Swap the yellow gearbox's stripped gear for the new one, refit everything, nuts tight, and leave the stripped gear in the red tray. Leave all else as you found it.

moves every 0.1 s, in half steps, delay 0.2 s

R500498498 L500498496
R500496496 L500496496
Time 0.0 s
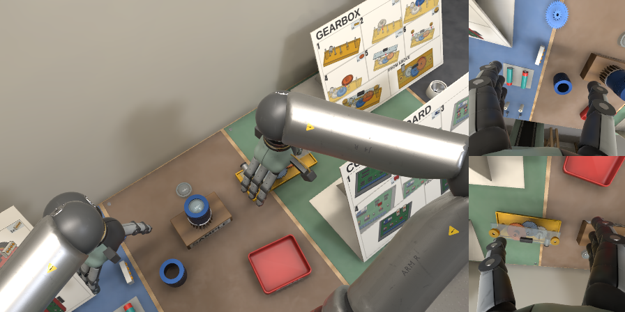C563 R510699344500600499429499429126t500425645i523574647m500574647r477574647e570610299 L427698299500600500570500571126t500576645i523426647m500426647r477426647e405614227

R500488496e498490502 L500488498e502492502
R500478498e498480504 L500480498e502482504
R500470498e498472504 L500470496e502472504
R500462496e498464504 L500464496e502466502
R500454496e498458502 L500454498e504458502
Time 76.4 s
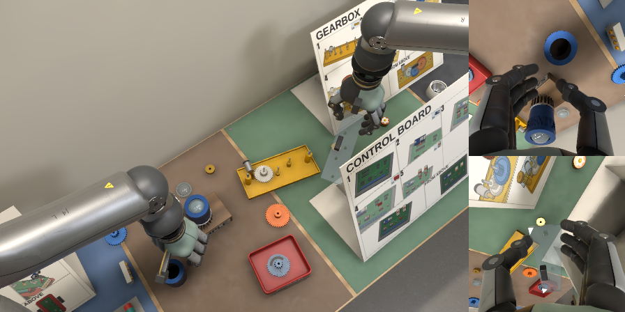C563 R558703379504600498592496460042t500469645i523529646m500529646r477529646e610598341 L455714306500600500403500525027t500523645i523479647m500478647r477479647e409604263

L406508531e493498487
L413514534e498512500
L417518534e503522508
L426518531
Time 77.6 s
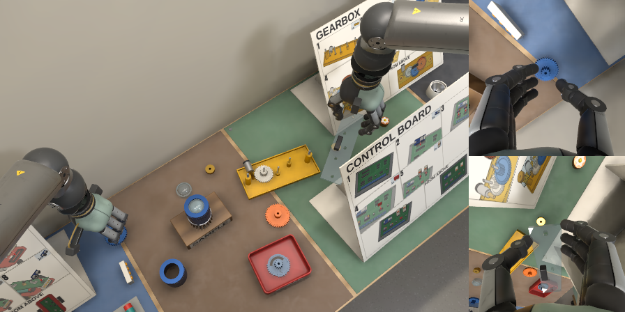C563 R558703379504600498592496460042t500469645i523529646m500529646r477529646e609598341 L411719320500600500403500525027t500523645i523479647m500478647r477479647e406607258

hold
L506498498
hold
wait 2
Ri500491499m500487496 L502508500t500499500m500501500
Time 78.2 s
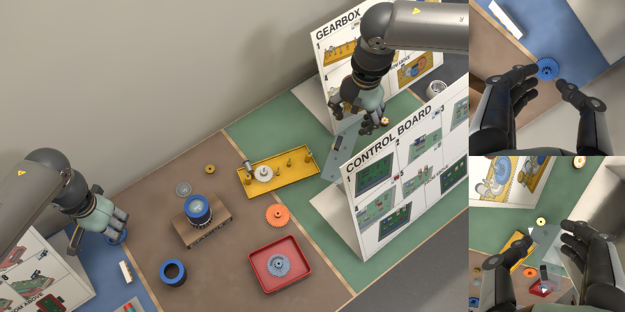C563 R558703379504600498592496460042t500469645i523529646m500529646r477529646e609598341 L411719320500600500403500525027t500523645i523479647m500478647r477479647e406607258

L500522500i500502500m500503500r500502500
L500534500t500495500i500506500m500506500r500505500
L498538502
L500532500t500495500i500506500m500506500r500505500
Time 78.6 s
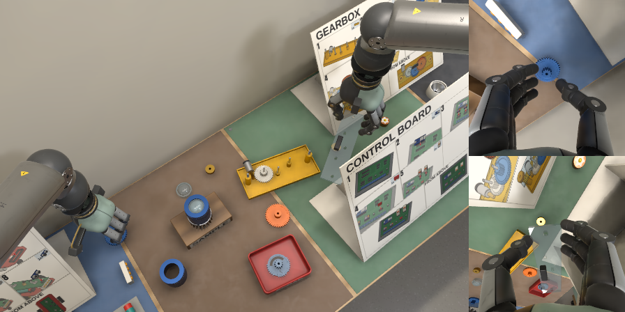C563 R558703379504600498592496460042t500469645i523529647m500529646r477529646e609598341 L411722320500600500403500525026t500523645i523479647m500479647r477479647e407609259

L502522500t500495500i500506500m500506500r500505500
L502512498t500495500i500506500m500501500r500505500
L502506498t500501500r500505500
Lt500493498i500503499m500505498r500503499
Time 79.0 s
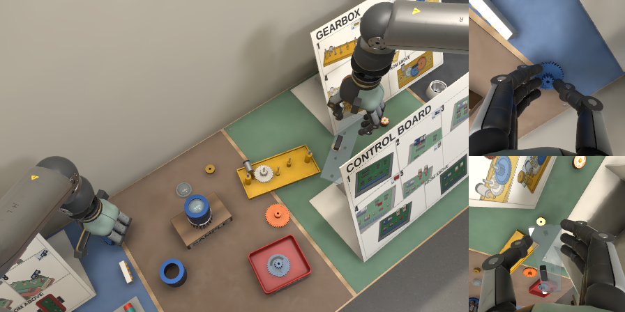C563 R558703379504600498592495461042t500469645i523529647m500529646r477529646e609598341 L411729321500600500403500525015t500518645i523486647m500485647r477485647e408612261

Lt500486494i500506497m500511496r500505497
Lt500480491i500508496m500513495r500508496
Lt500482491i500507496m500513495
Lt500483492i500506497m500516494r500506498
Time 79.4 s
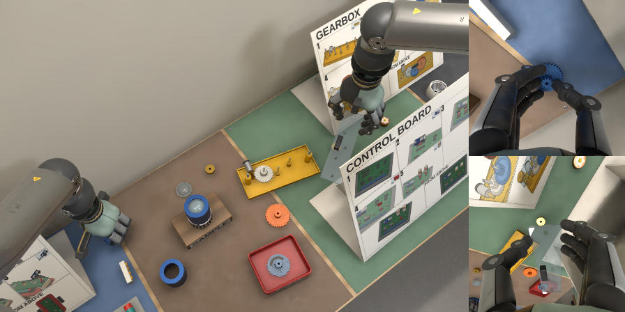C563 R558703379504600498592496460042t500469645i523529647m500529646r477529646e609598341 L411730321500600500403500525012t500515644i523491646m500485647r477490646e408613262

Lt500485493i500503499m500519494
Lt500486494
Lm500520493
hold
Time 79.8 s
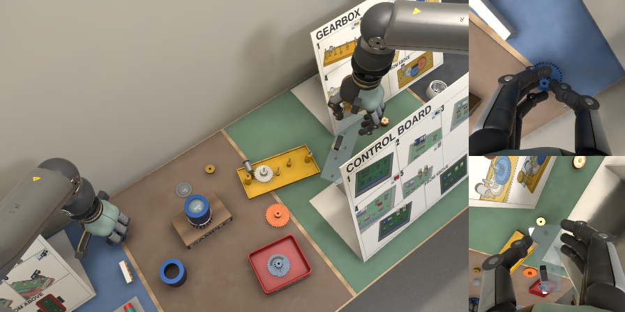C563 R558703379504600498592496460042t500469645i523529647m500529646r477529646e609598341 L411730321500600500403500525010t500511643i523498642m500483647r477497643e408613262

hold
L502498498
L502494498
L502488498
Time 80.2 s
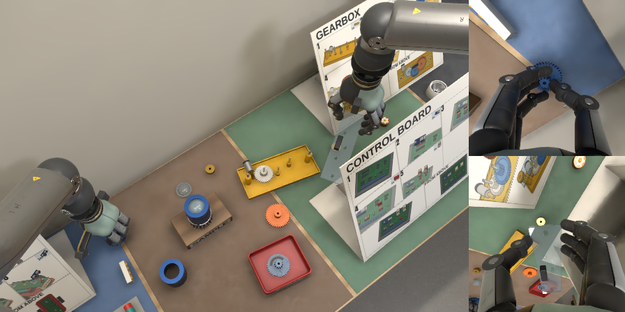C563 R558703379504600498592496460042t500469645i523529647m500529646r477529646e609598341 L411730321500600500403500525010t500511643i523499642m500484648r477498642e408613262

L502480498502498500500t500488494
L500474498t500489495m500521492
L500470498500500500500t500490496i500500501r500499501
L502468498
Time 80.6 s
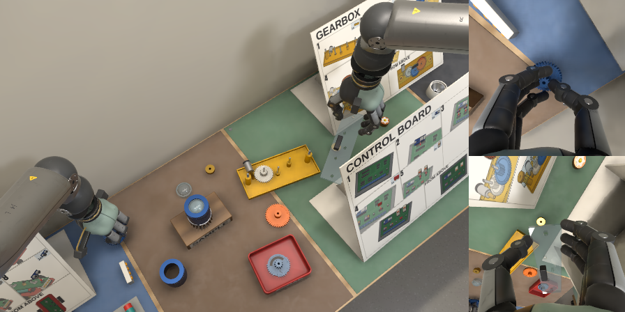C563 R558703379504600498592495461042t500469645i523529647m500529646r477529646e609598341 L411728321500600500403500524010t500511643i523499642m500483648r477498642e408612261

L502470498t500490496m500520492
L502478498t500491496i500499500m500518493
L502486498t500492496m500516494r500499500
L502492498t500493497i500498501m500515495r500499501
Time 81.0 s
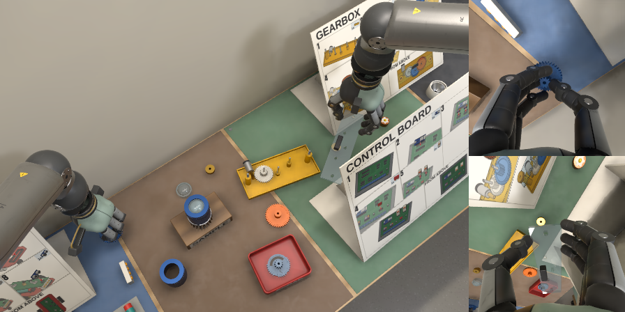C563 R558703379504600498592496460042t500469645i523529647m500529646r477529646e609598341 L411721321500600500403500525010t500512644i523499643m500484648r477497643e407609258

Lm500517494r500498501
Lm500518494r500499501
Lm500518493
L504496498
L512494505500502500500t500493497m500516494
L523490514500504502500t500493498r500499500e512490525
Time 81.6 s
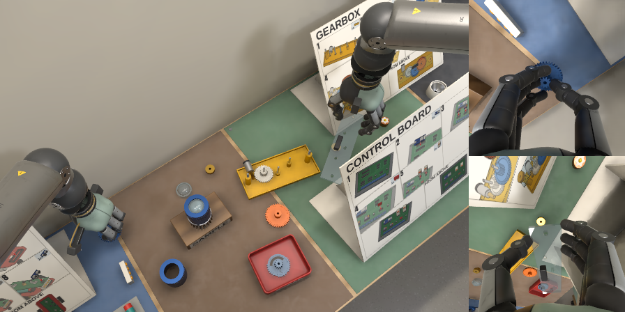C563 R558703379504600498592496460042t500469645i523529647m500529646r477529646e609598341 L411721321500600500403500525010t500512644i523497644m500484648r477495644e406609258

L546482529500506502500i500499500
L565476541500510500500t500493498
L583472552500514500500m500515494
L592468559500514500500t500493497m500514494
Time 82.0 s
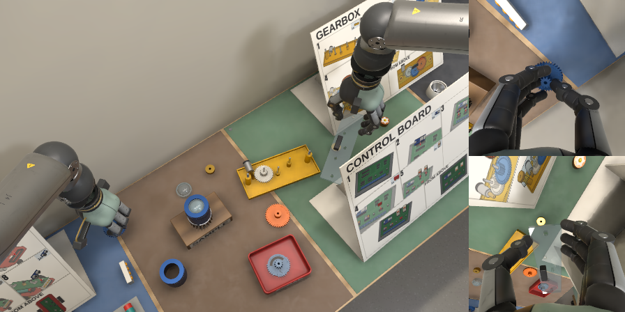C563 R558703379504600498592495460042t500469645i523529647m500529646r477529646e609598341 L416719324500600500404500527011t500514645i523497644m500485648r477495644e408607262

Ri500490498m500488497 L598466563500514500500m500513495
L594468561500516500500i500499501
L598470561500516500500m500514495e563490575
L598472557500514500500e567486573
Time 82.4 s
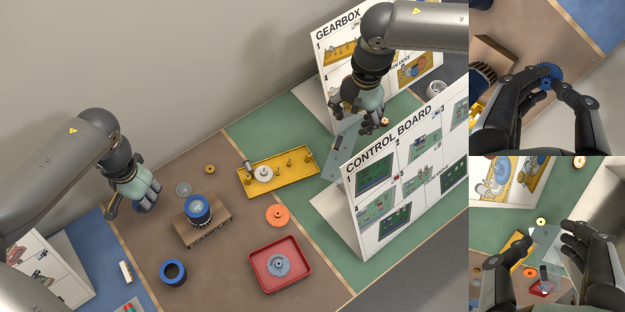C563 R558703379504600498592495460042t500469645i523529647m500529646r477529646e609598341 L432713336500600500407500536011t500514645i523496644m500485648r477494644e416605275

L600478553500514500500
L601484545500516500500
L600494533500514500500
L595502523502512500500
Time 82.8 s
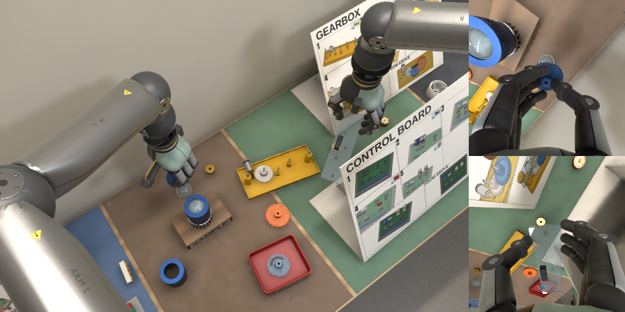C563 R558703379504600498592496461042t500469645i523529647m500529646r477529646e609597341 L452707349500600500411500546011t500514645i523495645m500485648r477494644e429603290

L593510513502514500500
L592512507500512500500
L592516505500512498500
L592516507502512498500e566512533
